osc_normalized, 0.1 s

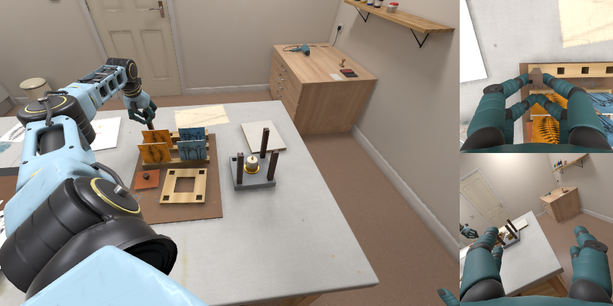R 425 -168 246, 72 68 -16, 57 -70 -43, 112, tips 19 -66 131, 19 66 131, -19 66 131, -19 -66 131. L 361 768 142, 17 19 -97, 76 -65 0, 12, tips 19 14 131, 19 -15 131, -19 -5 128, -19 7 128. Base. Head 45 45. Camera 110 60 621, 51 50 -70, 70 -71 0

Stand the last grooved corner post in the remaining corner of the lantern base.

[0.000, 0.000, 0.000, 0.000, 0.000, 0.000, -1.00, 0.000, 0.000, 0.000, 0.000, 0.000, 0.000, 0.000, 0.000, 0.000, 0.000, 0.000, 0.000, 0.003, -0.001, 0.100, 0.000, 0.000, 0.000, 1.00, 0.000, -0.006, -0.004, 0.000, 0.008, -0.007, 0.000, 0.006, -0.003, 0.000, 0.000, 0.000, 0.000, 0.000, 0.000, 0.000, 0.000]
